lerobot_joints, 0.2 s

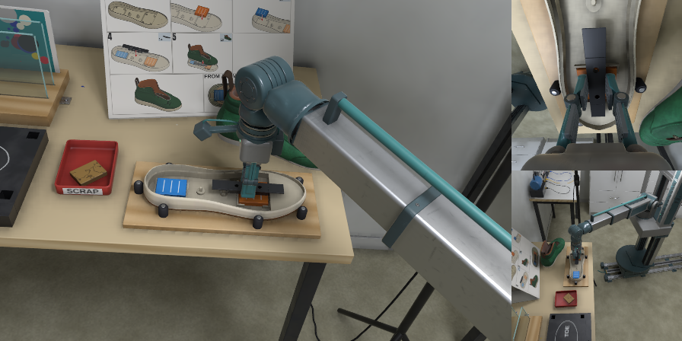R joints -31 96 165 171 0 -96 -49, 730 404 851, 0 0 -100, 98 -17 0, 23. Torso joints 502. Camera 117 595 1509, 68 -22 -69, -20 -97 12
{"j1.pos": -30.7, "j2.pos": 96.3, "j3.pos": 165.0, "j4.pos": 170.8, "j5.pos": 0.0, "j6.pos": -96.3, "j7.pos": -49.3, "grip.pos": 24, "t1.pos": 502.2}

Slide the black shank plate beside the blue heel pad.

{"j1.pos": -32.1, "j2.pos": 96.6, "j3.pos": 174.9, "j4.pos": 180.7, "j5.pos": 0.0, "j6.pos": -96.6, "j7.pos": -47.9, "grip.pos": 0, "t1.pos": 502.2}
